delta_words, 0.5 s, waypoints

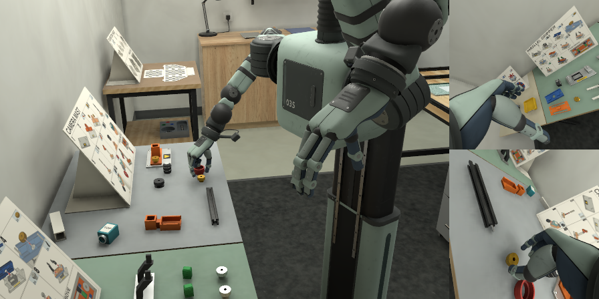R -100 674 1291, -1 100 -1, -82 -1 -57, 23, tips 12 15 104, 12 64 105, 5 36 62, -8 34 55. L 125 268 502, 0 100 0, 87 0 49, 81, tips 13 10 103, 18 -89 104, 3 -89 105, -11 -90 102. Base. Camera 710, -1 42 91, 100 3 0

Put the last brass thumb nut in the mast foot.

R left 1 down 20 tipaway 0 close 1t500501500i500499500m500500499r500501500 L right 0 tipaway 0 B500500500
